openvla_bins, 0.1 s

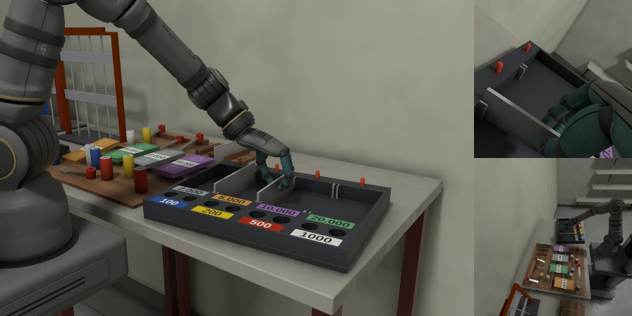R 76 45 818, 19 89 41, 82 9 -57, 11, tips 11 27 104, 18 51 105, 1 52 105. Base. Camera 324, -1 -96 -29

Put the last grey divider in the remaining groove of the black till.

128 127 127 128 128 128 52 128 128 128 128 128 128 128 128 128 128 128 128
